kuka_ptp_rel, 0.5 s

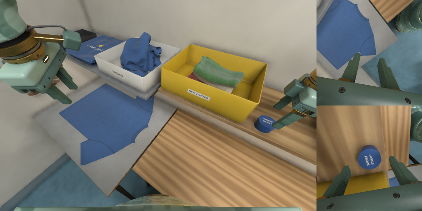R joints 109 84 -99 122 -119 112 125, 339 -381 513, 5 7 -100, -83 56 0, 79. L joints 126 59 -98 131 -111 112 -56, 340 234 607, 21 1 -98, -98 0 -21, 36. Torso joints 539. Base. Head 0 48. Camera 98 0 826, 67 0 -74, 0 -100 0

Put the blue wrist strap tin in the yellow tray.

R: PTP_REL {A1 -5.48, A2 -0.30, A3 -1.99, A4 0.40, A5 -0.32, A6 -8.46, A7 4.34}
